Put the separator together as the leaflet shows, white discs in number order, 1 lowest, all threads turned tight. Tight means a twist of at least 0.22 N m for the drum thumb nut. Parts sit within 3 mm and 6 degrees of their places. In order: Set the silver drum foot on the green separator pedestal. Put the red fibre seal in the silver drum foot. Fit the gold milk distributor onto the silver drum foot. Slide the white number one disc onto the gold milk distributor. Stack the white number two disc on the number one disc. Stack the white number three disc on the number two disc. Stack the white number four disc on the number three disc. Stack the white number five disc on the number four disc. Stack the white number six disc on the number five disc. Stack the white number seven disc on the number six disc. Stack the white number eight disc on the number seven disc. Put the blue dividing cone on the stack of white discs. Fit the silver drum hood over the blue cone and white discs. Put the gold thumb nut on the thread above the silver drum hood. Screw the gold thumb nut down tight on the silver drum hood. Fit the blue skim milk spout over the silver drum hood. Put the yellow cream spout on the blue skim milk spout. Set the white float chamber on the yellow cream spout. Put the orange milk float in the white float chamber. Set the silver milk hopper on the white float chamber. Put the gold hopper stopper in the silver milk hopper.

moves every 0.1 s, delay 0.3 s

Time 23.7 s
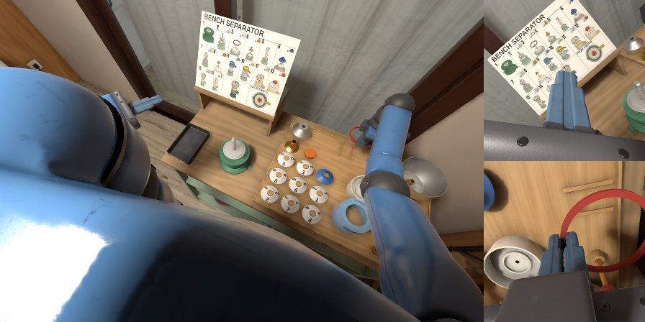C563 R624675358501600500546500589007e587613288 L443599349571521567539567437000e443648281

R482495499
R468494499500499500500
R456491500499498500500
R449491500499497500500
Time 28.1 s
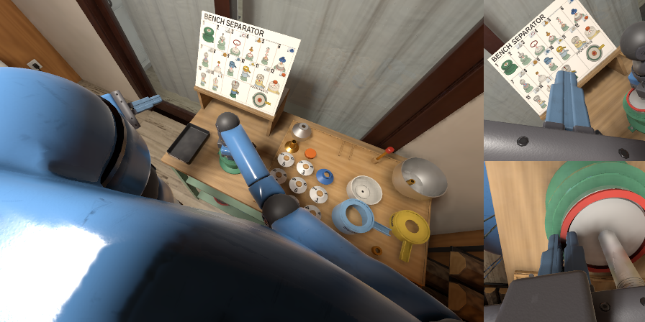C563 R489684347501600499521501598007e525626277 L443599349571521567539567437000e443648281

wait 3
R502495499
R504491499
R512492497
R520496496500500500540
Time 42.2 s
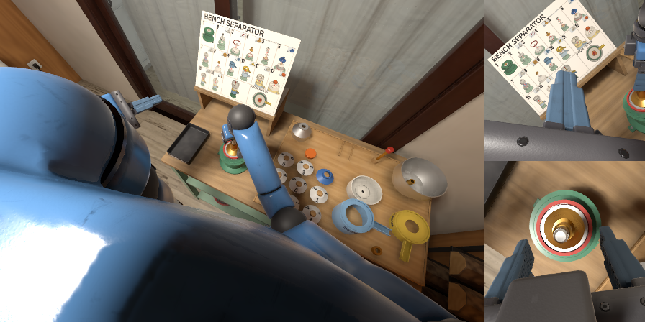C563 R494659356490594534595500530082e532634269 L443599349571521567539567437000e443648281

R546517471494500498500
R548520473494500498500
R548521475494500498500
R548521478494500498500
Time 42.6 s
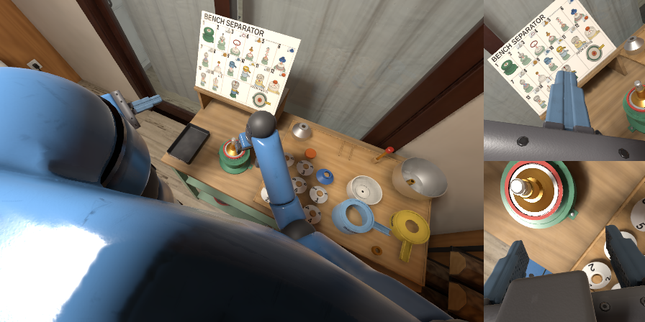C563 R510659343492596526595500530088e539640262 L443599349571521567539567437000e443648281

R549521479494500498500
R549521480494500498500
R548521481494500498500
R549520482495500498500
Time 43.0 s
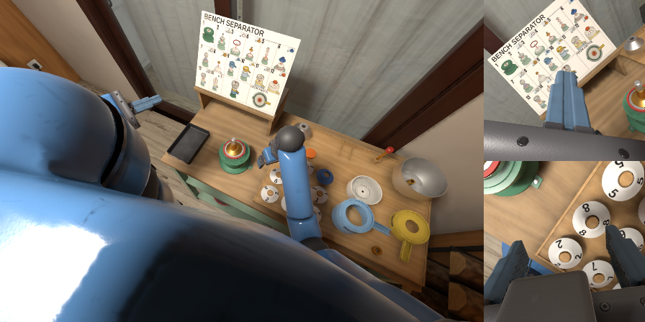C563 R531668332494598518595500531088e548645251 L443599349571521567539567437000e443648281

R550520482495500498500
R549520482495500497500
R549520482495500497500
R548520483495500498500
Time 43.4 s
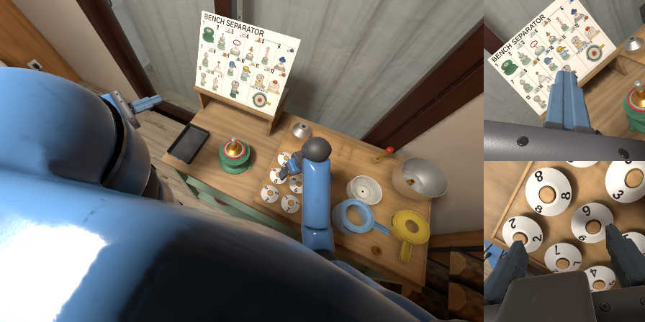C563 R553677324496599510595501531088e554648244 L443599349571521567539567437000e443648281

R541521484496500498500
R532521486
R520518491499500499500
R509513496
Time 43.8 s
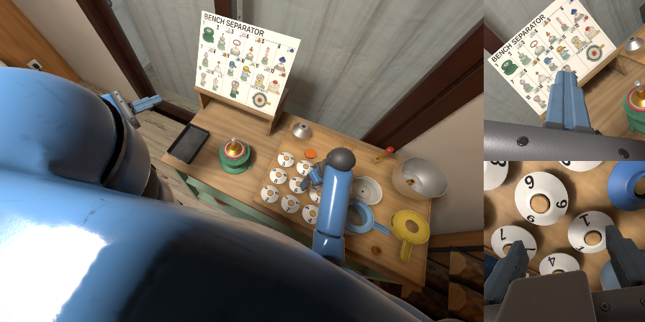C563 R574686316498600502595501531088e558648240 L443599349571521567539567437000e443648281

R502506499
hold
hold
R500500500
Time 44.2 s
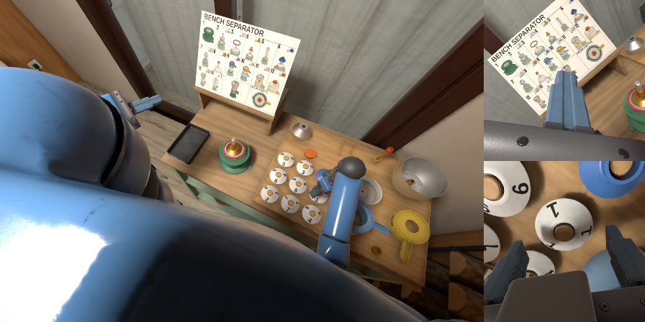C563 R584694312499600500595501531088e559649238 L443599349571521567539567437000e443648281

R500501500
R499503500500501500500
R499506501
R499511500
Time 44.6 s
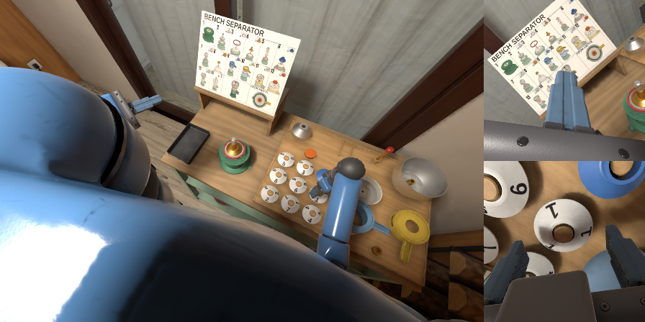C563 R584694312500600500595500531088e559649237 L443599349571521567539567437000e443648281

R500515500
R500517500
R500517500500500500486
R500512499
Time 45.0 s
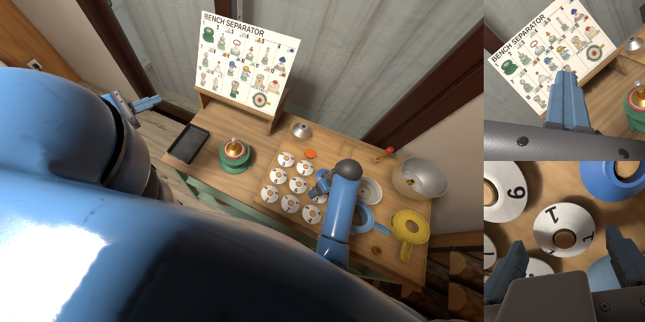C563 R584698312500600500595500530088e558649237 L443599349571521567539567437000e443648281

R500505500
R500501500
hold
hold
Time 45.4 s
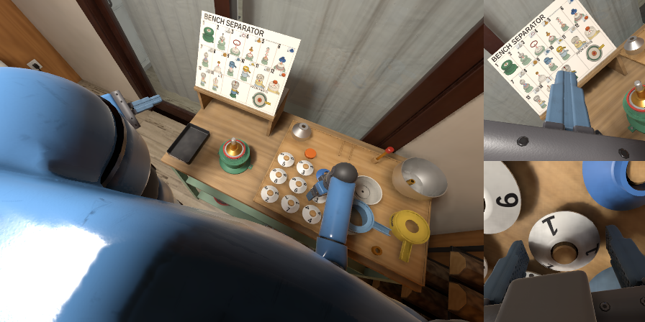C563 R584704312500600500595500530088e558649236 L443599349571521567539567437000e443648281

hold
R500500500500500500496
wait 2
R500492500
R499483500
R496476502
R491472505
